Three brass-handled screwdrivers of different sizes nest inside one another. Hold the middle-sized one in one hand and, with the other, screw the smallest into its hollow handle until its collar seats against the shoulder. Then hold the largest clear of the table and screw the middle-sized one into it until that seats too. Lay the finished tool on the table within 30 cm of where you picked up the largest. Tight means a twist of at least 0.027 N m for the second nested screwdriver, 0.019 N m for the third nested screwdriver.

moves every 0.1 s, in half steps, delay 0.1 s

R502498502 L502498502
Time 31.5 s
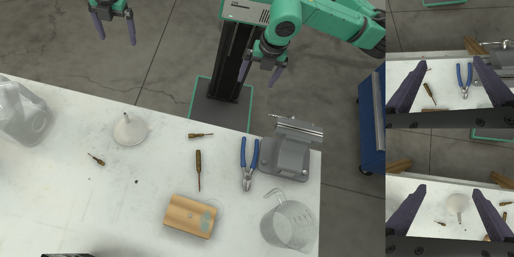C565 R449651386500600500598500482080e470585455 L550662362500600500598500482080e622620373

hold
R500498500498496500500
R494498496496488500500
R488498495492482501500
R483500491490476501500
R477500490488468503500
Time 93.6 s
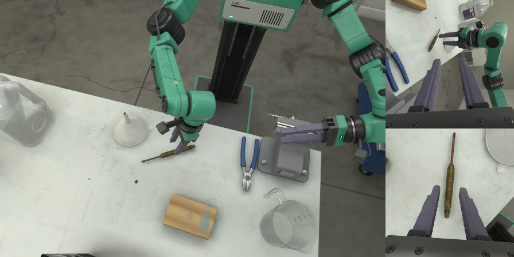C565 R492693322475596491467500594033e483644395 L562656317406535501466408521030e641655385

R502462504
R500480504
hold
hold
hold
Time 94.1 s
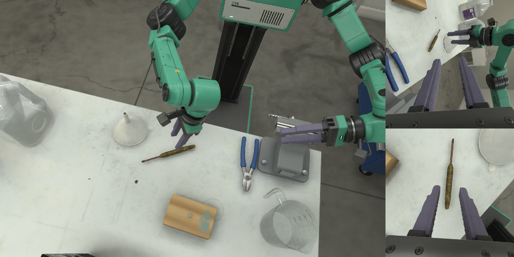C565 R493684322475596491467500594033e483640395 L562657317406535501466408521030e641655385

hold
hold
hold
hold
hold
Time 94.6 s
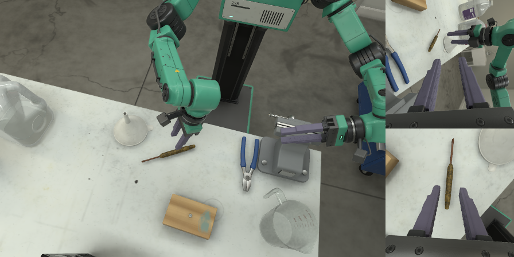C565 R493684322475596491467500594033e483640394 L562657317406535501466408521030e641655385

hold
hold
hold
hold
hold
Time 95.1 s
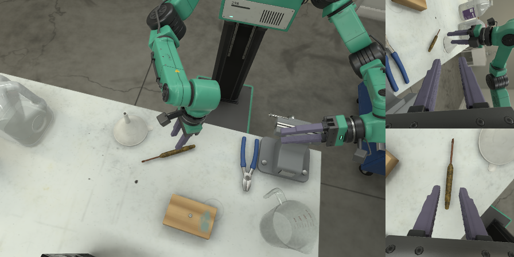C565 R493684322475596491467500594033e483640394 L562657317406535501466408521030e641655385

done
